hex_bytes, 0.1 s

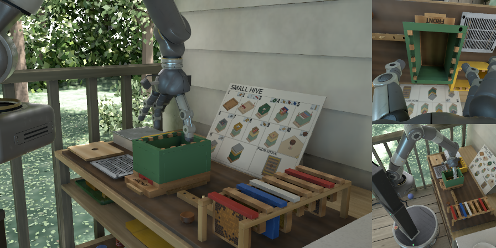R -41 266 1096, -1 100 1, -60 -2 80, 143, tips 0 -85 176, 30 124 157, 0 81 179, -30 124 157. Base. Camera 445, 0 23 97, 100 0 0

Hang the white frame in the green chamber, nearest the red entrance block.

7FB79F7958017FC86D2C78008208028008008008007C8802800800800800800800
